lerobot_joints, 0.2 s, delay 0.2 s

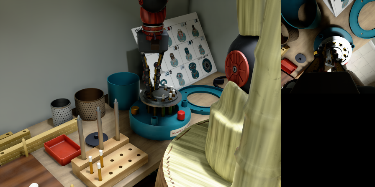R joints 31 12 32 104 0 31 14, 455 -256 142, 1 -1 -100, -70 -71 0, 14. Torso joints 270. Camera -80 435 564, 57 -68 -46, -77 -64 -1
{"j1.pos": 31.2, "j2.pos": 12.5, "j3.pos": 31.8, "j4.pos": 103.8, "j5.pos": 0.0, "j6.pos": 30.9, "j7.pos": 13.7, "grip.pos": 10, "t1.pos": 269.5}

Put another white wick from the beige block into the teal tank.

{"j1.pos": 30.6, "j2.pos": 9.7, "j3.pos": 30.5, "j4.pos": 105.0, "j5.pos": 0.0, "j6.pos": 33.8, "j7.pos": 13.7, "grip.pos": 13, "t1.pos": 269.6}
